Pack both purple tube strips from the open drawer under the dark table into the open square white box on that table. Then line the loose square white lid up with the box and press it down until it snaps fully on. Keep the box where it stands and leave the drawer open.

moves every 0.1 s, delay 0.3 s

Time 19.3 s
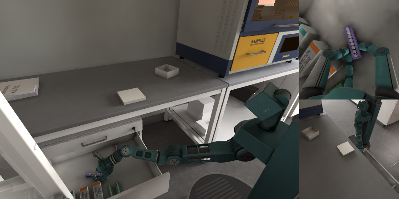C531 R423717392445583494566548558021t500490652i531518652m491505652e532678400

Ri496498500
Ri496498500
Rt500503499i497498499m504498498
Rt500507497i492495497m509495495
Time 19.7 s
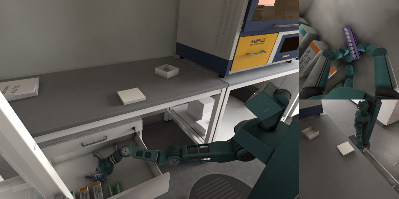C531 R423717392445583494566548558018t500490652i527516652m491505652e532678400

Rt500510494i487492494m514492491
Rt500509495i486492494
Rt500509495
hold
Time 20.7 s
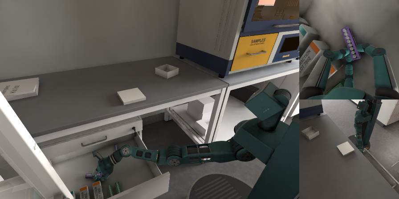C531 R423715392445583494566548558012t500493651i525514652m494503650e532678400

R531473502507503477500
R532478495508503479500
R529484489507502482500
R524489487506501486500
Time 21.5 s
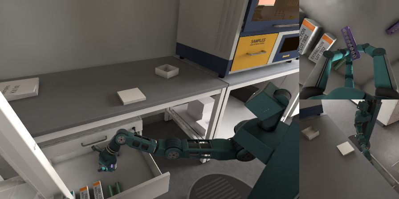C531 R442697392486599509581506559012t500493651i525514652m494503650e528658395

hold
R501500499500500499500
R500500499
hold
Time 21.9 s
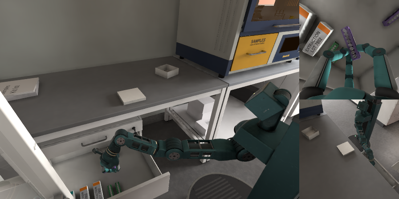C531 R448695390494599515580496560012t500493651i525514652m494503650e528656392

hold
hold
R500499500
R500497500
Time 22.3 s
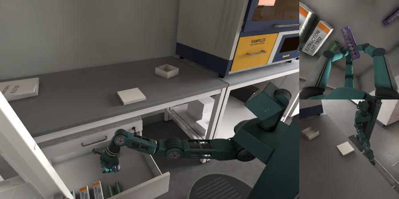C531 R448695390495599515580495560012t500493651i525514652m494503650e528655392

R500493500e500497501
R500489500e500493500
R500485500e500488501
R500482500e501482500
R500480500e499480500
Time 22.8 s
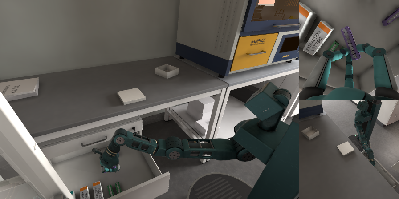C531 R448694390495599515579495560012t500493651i525514652m494503650e528654392

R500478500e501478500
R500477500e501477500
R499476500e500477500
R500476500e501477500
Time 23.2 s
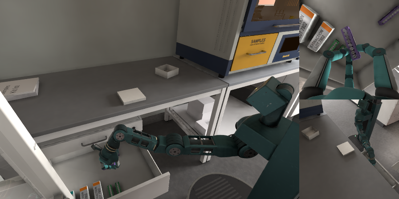C531 R448687390495599515579495560012t500493651i525514652m494503650e528647392

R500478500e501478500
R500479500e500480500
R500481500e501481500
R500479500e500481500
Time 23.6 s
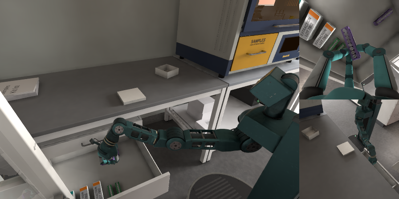C531 R448677390495599515580495560012t500493651i525514652m494503650e528637392

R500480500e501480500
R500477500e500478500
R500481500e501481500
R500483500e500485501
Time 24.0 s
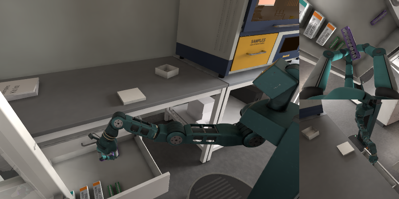C531 R448668390495599515580495560012t500493651i525514652m494503650e528629392

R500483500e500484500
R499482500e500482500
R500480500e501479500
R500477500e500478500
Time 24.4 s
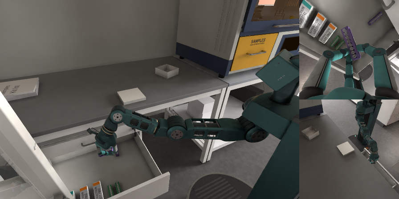C531 R448660390495599515579495560012t500493651i525514652m494503650e528621392

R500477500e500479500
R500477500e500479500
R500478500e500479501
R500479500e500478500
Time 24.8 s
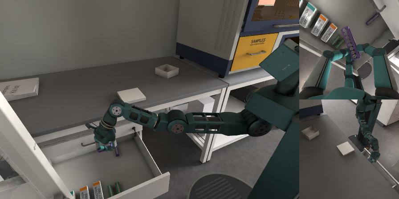C531 R448651390495599515580495560012t500493651i525514652m494503650e528612392

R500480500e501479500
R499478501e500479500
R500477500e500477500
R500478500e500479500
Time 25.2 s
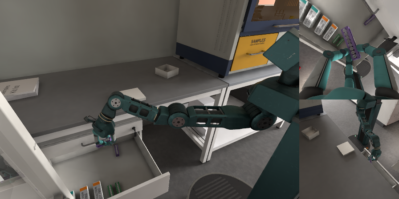C531 R448642390495599515580495560012t500493651i525514652m494503650e528603392

R500480500e500481500
R500479500e500481501
R500480500e501480501
R500478500e500479500
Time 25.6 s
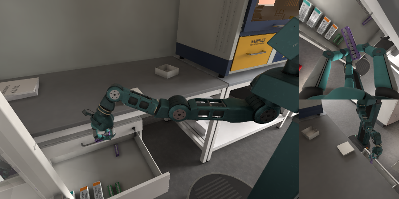C531 R448633390495599515580495560012t500493651i525514652m494503650e528594392

R500480500e500481500
R500480500e500482501
R500480500e501480500
R500481500e501480500
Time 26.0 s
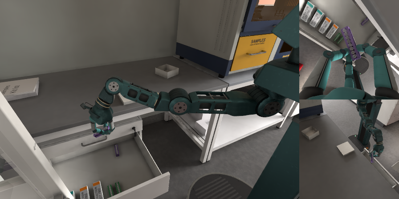C531 R448625390495599515580495560012t500493651i525514652m494503650e528585392

R500479500e501479500
R500480500e501481500
R500482500e500484501
R500484500e501484500
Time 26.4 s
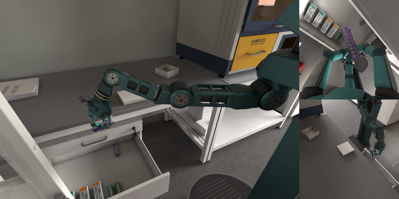C531 R448616390495599515580495560012t500493651i525514652m494503650e528577392

R500484500e501484500
R500484500e501484500
R500487500e501487500
R500491500
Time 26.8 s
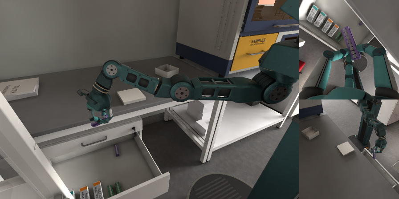C531 R448609390495599515580495560012t500493651i525514652m494503650e528570392

R500494500e500496501
hold
hold
hold
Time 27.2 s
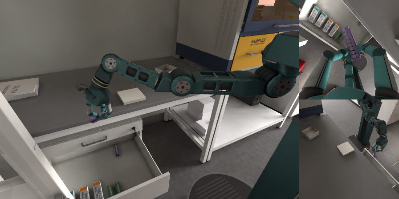C531 R448604390495599515580495560012t500493651i525514652m494503650e528564392

hold
R500498500
R500495500e500498500
R500494500
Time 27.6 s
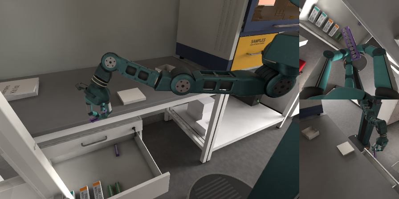C531 R448603390495599515580495560012t500493651i525514652m494503650e528563392

hold
hold
hold
R503501511499501500500
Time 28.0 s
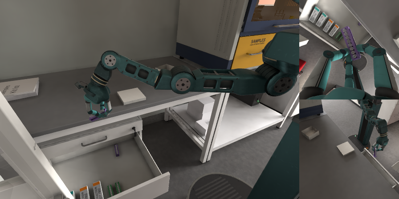C531 R448601390495599515580495560012t500493651i525514652m494503650e528562392

R507502522498503500500
R511499535497505500500
R514495542496506500500
R517492548496507499500
R519491549497508499500
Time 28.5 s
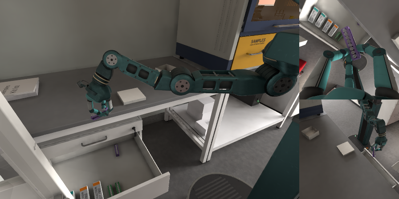C531 R449602394495599513581496559012t500493651i525514652m494503650e528565395

R521490550498508500500
R522490550498508500500
R522490550499509501500
R523490549499510501500
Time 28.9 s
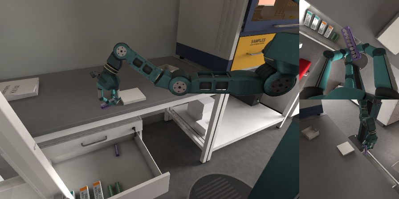C531 R455599412497600509586499551012t500493651i525514652m494503650e530572406

R524490548500510501500
R524489548500510501500
R524490548500510501500
R525491548500511502500
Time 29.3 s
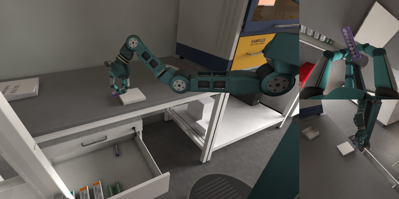C531 R464595433496600507592501539012t500493651i525514652m494503650e534576419

R526491548501512502500
R526492548501512502500
R525491548501512502500
R526492548501513502500
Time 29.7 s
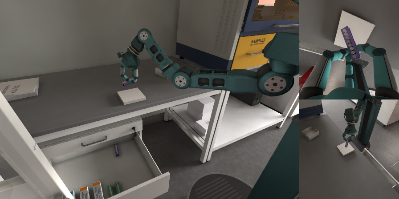C531 R474591454495600507597503525012t500493651i525514652m494503650e539577431

R526493547501513502500
R526494547502514502500
R527495547502514501500
R527496547502514501500
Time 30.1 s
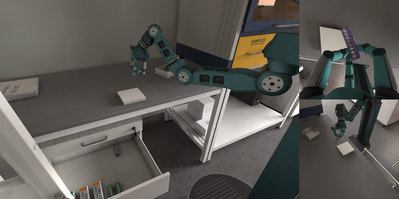C531 R485588474493599509600506507012t500493651i525514652m494503650e546576441

R527497547502515501500
R528499547502515502500
R528501546502515501500
R529502546502515501500
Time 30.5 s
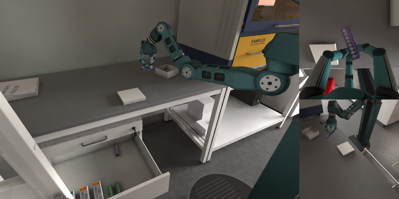C531 R496586494493599513599509488012t500493651i525514652m494503650e553574450

R529503545503514500500
R530506545503514500500
R530509543504514499500
R531511541504513499500
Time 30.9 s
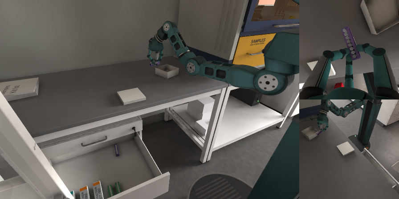C531 R507586514495599516594511466012t500493651i525514652m494503650e560571458

R529512537503512498500
R527512532503511498500
R523511525503508497500
R519511520503506497500
